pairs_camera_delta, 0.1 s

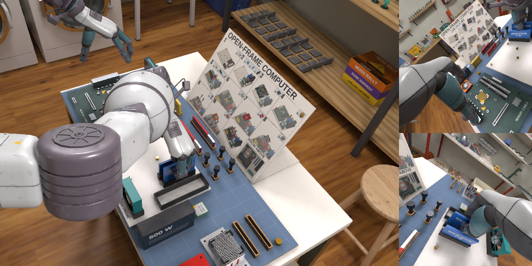R -56 96 1035, -5 69 72, 49 64 -59, 3, tips 20 45 153, 29 68 155, 6 69 154. L -306 -248 1188, -7 66 75, -99 4 -13, 119, tips 22 14 152, 30 -130 154, 6 -130 154. Camera 926, 8 -66 -75

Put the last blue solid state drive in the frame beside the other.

R: position x=+2 y=+1 z=+0 rotation rx=-0.1 ry=-0.1 rz=+0.0 grip=+1 thumb thumb_x=+0 thumb_y=+0 thumb_z=+0 index index_x=+0 index_y=+0 index_z=+0 middle middle_x=+0 middle_y=+0 middle_z=+0 | L: position x=+0 y=+0 z=+0
